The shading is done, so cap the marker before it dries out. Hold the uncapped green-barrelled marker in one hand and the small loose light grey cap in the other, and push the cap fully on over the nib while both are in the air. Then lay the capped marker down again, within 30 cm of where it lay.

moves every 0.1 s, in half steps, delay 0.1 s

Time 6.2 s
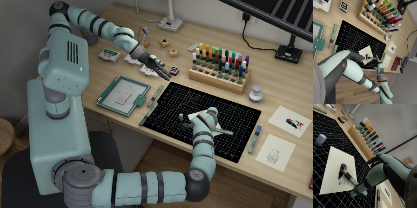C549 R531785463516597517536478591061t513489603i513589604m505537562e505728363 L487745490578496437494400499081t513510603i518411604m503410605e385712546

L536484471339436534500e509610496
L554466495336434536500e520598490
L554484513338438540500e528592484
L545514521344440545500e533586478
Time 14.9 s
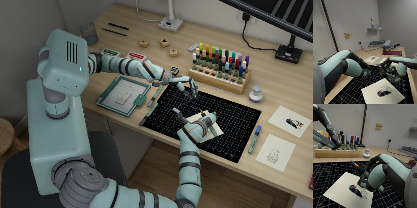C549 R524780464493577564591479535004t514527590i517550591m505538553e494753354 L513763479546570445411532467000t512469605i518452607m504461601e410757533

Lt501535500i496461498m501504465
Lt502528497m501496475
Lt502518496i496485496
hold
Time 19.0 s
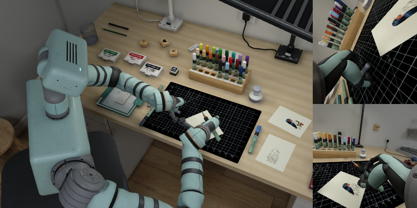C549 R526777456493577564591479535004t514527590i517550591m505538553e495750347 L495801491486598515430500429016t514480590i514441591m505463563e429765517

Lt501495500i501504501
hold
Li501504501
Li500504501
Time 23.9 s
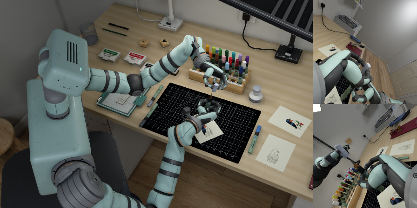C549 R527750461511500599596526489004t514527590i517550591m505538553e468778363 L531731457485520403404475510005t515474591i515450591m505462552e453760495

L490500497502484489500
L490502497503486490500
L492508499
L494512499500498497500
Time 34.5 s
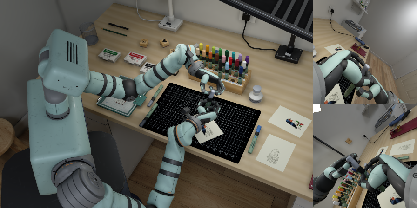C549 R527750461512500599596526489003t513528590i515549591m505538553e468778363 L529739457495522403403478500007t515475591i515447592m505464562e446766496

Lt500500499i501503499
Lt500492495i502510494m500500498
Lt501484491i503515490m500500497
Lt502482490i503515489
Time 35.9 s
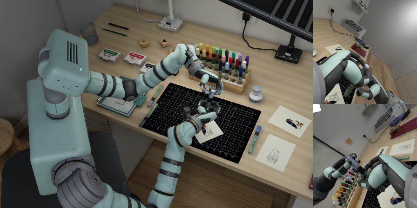C549 R527750461512500599596526489003t513528590i515549591m505538553e468778363 L529739457496523403402478499003t515473590i516451591m506463554e446766496

L493508498508494494500
L496510498503498498500
L496512498
L496514498
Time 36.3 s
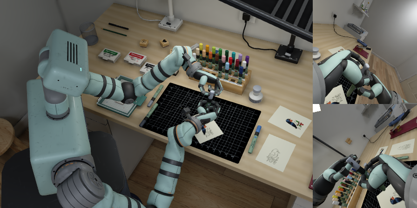C549 R527751461512500599596526489003t512528590i515549591m505538553e468778363 L529741457500528404402482495004t516473590i516451591m506462553e445768495

hold
hold
hold
L496510498
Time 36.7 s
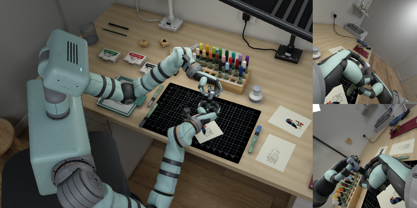C549 R527751461512500599596526489003t511528590i515549591m505538553e468778363 L528742457500528404402482495004t517473590i516451591m506462553e444769495

L496514498
hold
L497504500
hold
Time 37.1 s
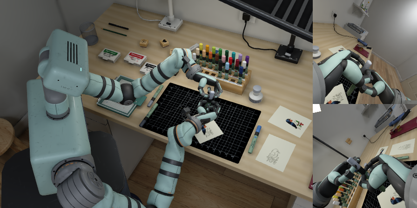C549 R527750461512500599596526489003t511528590i515549591m505538553e468778363 L528743457500528404402482495004t517473590i516451591m506462553e443769494

hold
L499496498t500486493i502513492
L499492498t500495498i501505498
L499492498t500501500i501500500
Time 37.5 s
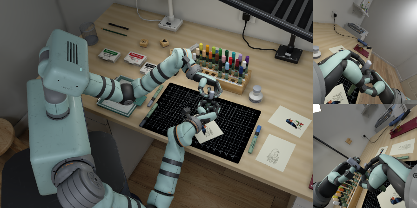C549 R527750461512500599596526489003t511528590i515549591m505538553e468778363 L528743457500528404402482495004t517473590i516451591m506462553e444769495

L500490497t500501500i500499500
L502484499t500502500i500499500
L502478499t500502500i500498499
L503472498t500504500i500496499
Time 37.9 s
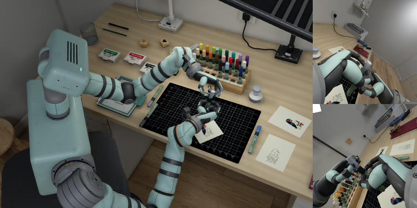C549 R527750461512500599596526489003t513528590i515549591m505538553e468778363 L529741457500528404402482495007t517476590i516449592m506462553e445767495

L503470498t499504500i499496499
L502474499t499502500i499496500m500501502
L502480499t499499500m500500505
L500488500t498498500i499499500m500500506
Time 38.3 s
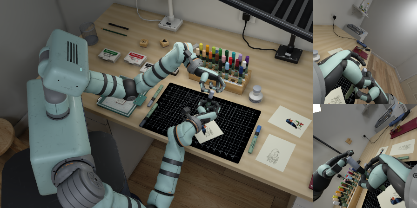C549 R527750461512500599596526489003t512528590i516549591m505538553e468778363 L530736457500528404402482495013t516479590i515444591m506463554e448765497

L499492498m500500505
Rt505518490i504483488 Lm500500505
hold
L497498500500502500500t500498500i500502500
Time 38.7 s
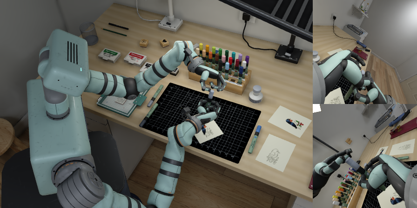C549 R527750461512500599596526489003t513527590i515549591m505538553e468778363 L530735457500528404402482495011t515478590i515444591m506463561e448764497

L497498500494514499500t500495500i500504500
L497498500492526499500
L498498501490530500500i500504500e522478496
L498498501489530498500i500504500
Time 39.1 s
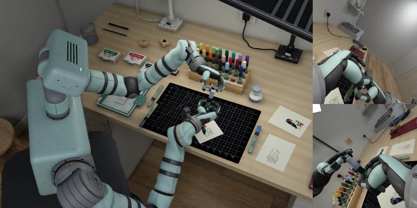C549 R527750461512500599596526489003t514527590i515549591m505538553e468778363 L529735457487524404402482509006t515474590i515447591m506463562e451761497

L497498500489532498500t500499500
L497496500490530500500t500498500
L497496500494518499500t500498500
Lt500500499i500502499
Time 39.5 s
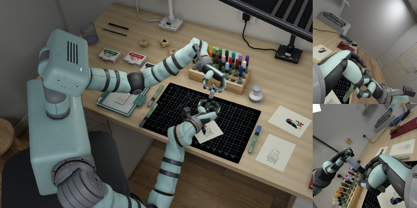C549 R527750461512500599596526489003t514527590i515549591m505538553e468778363 L529735457466516407407484532002t515472590i515450591m506463562e455756497

L496498498500500500500t500495497i501507497m500500498
Lt500499500i500501500m500500501
Lt501496499i501503499m500500499
Lt500501502i499497502m500500501
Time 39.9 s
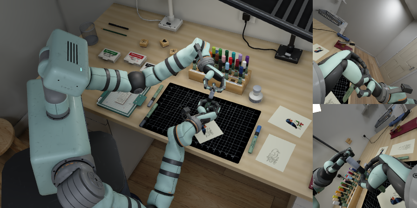C549 R527750461512500599596526489003t514527590i515549591m505538553e468778363 L528735457465515408407485533000t515469589i516454590m506463561e455756497

hold
L502498499500500507500
L502500499502498513500
L500502500i500499500
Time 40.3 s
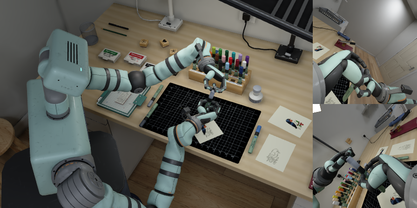C549 R527750461512500599596526489003t514527590i515549591m505538553e468778363 L529735457464514408408480532000t515470591i515452592m506463562e456755498

L497504500
L496504498501498502500
L496500498501494502500
L497500500503486500500
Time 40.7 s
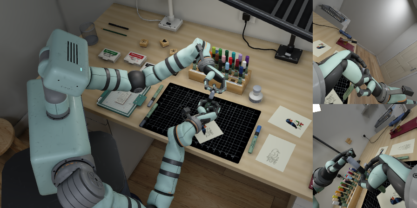C549 R527750461512500599596526489003t514527590i515549591m505538553e468778363 L529736457467514407407478530000t515470591i516452591m506463562e455756498

L497498500504480499500t499501500
L496498498506478498500i499499501
L496498498504476499500t498501500
L496500498504476499500e483524490
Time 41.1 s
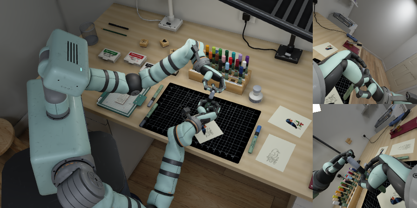C549 R527750461512500599596526489003t513527590i515549591m505538553e468778363 L529736457482518403403478513000t515470590i515451592m506463562e450761498

L496500498504480499500
L497500500503488500500
hold
hold
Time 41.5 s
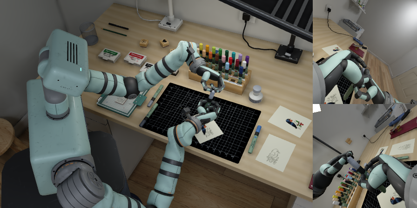C549 R527750461512500599596526489003t513527590i515549591m505538553e468778363 L530736457492520402403478504000t515470590i515451592m506463562e448764497

hold
L496502498t498500500
L496506498
L496508498
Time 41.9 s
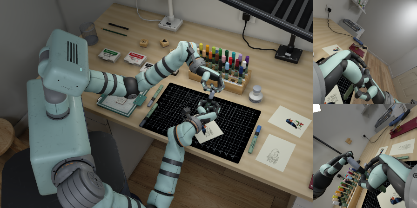C549 R527751461512500599596526489003t513528590i515549591m505538553e468778363 L529736457492520402403478504000t515470590i515451592m506463562e448764497

L496508498
L496508498
L496510498
hold
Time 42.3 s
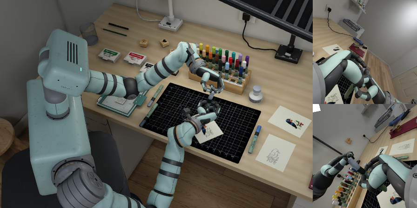C549 R527751461512500599596526489003t512528590i515549591m505538553e468778362 L529737457492520402403478504000t515470590i515451591m506463562e448764497

hold
L496506498
hold
Li500498501
L496510498
L493512498
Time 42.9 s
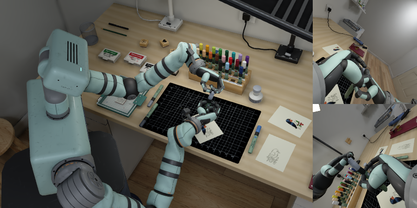C549 R527751461512500599596526489003t512528590i515549591m505538553e468779363 L529737457492520402403478504001t515470590i516451591m506463562e447765497

Li499498502
L496510498t497499501
hold
hold
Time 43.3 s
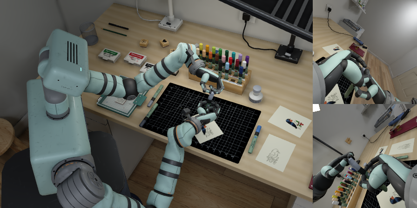C549 R527751461512499599596526489003t512528590i515549591m505538553e468778363 L529739457492521402403478504002t514471591i515450593m506463562e447765497

L499498498i499500500
Rt504519489i504483489 L499494498t500499499
Lt501499499i499501499
hold
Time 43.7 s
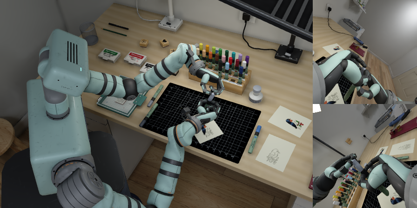C549 R527750461512500599596526489003t514527590i515549591m505538553e468778363 L529739457492520402403478504001t512470591i515449593m506463562e447765497

Lt501500499i499502499
Lt502500499i500502499
L499496498
L500486497
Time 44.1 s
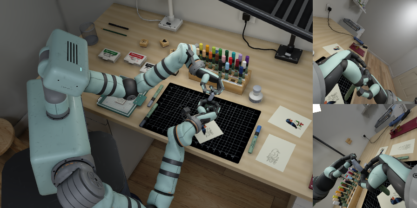C549 R527750461512500599596526489003t514527590i515549591m505538553e468778363 L529739457492520402403478504001t514470590i515451592m506463562e447765497

L502478499
Rt502519489 L503478508
L502482516498500501500
L502486526496498505500t500500501
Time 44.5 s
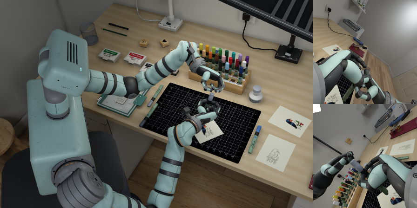C549 R527750461512500599596526489003t514527590i515549591m505538553e468778363 L530735458492520402403477504000t515470590i515451592m506463562e449762499

L502484536494498509500
L503484545492498513500e507478520
L503486548491498514500e507478520
L502488543491500514500e505478521
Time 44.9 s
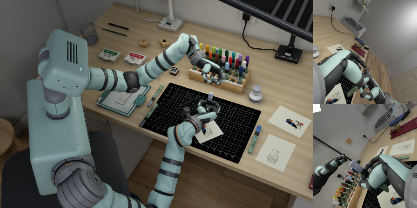C549 R527750462512500599596526489003t512528590i515549591m505538553e468778363 L531732467492514401405470504000t515470591i515451592m506463562e449758504

L502490536491500514500
L500492527493498510500
L499494516495498506500
L498496507498500504500
